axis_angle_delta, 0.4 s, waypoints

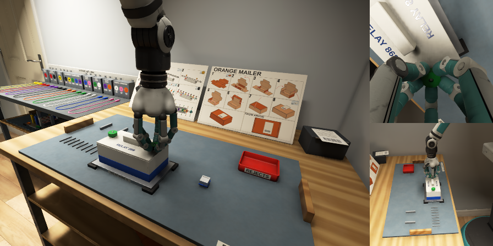R 544 -89 109, 0 0 -100, -14 -99 0, 19, tips 0 -18 146, 16 -6 146, 10 14 146, -11 15 146, -17 -6 147. Base. Camera 166 -254 338, 90 21 -38, 25 -97 5

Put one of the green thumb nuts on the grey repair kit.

position: 0.0 0.0 0.0; rotation: 0.00 0.00 1.00 47.6; gripper: 0.5; thumb: 0.0 1.3 -0.7; index: -1.6 0.5 -0.9; middle: -1.1 -1.6 -1.1; ring: 1.1 -1.5 -1.0; little: 1.8 0.6 -1.1
